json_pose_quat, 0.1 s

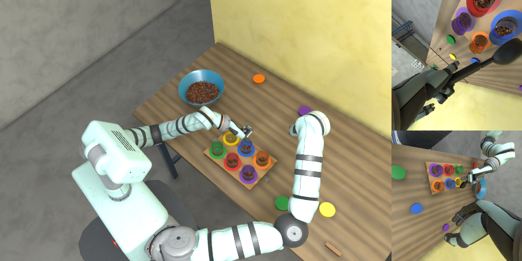R 618 -217 328, 61 -20 -77, -23 88 -41, 26, tips 13 20 104, 17 59 105, 4 59 105. L 567 -25 233, 96 -17 -20, 24 87 42, 0, tips 55 -80 66, 19 -34 51, 4 -35 46. Base. Camera 58 -500 1292, 26 49 -83, 76 -63 -13
{"right": {"position": [0.618, -0.217, 0.328], "rotation": [0.299, -0.181, 0.922, -0.165], "gripper": 0.026, "thumb": [0.013, 0.020, 0.104], "index": [0.017, 0.059, 0.105], "middle": [0.004, 0.059, 0.105]}, "left": {"position": [0.567, -0.025, 0.233], "rotation": [0.627, 0.238, 0.737, 0.085], "gripper": 0.000, "thumb": [0.055, -0.080, 0.066], "index": [0.019, -0.034, 0.051], "middle": [0.004, -0.035, 0.046]}, "base": [0.000, 0.000, 0.000]}

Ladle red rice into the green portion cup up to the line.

{"right": {"position": [0.618, -0.215, 0.328], "rotation": [0.299, -0.181, 0.922, -0.166], "thumb": [0.012, 0.020, 0.105]}, "left": {"position": [0.583, 0.041, 0.242], "rotation": [0.621, 0.178, 0.758, 0.089], "thumb": [0.054, -0.080, 0.067], "index": [0.020, -0.036, 0.048], "middle": [0.004, -0.039, 0.044]}}
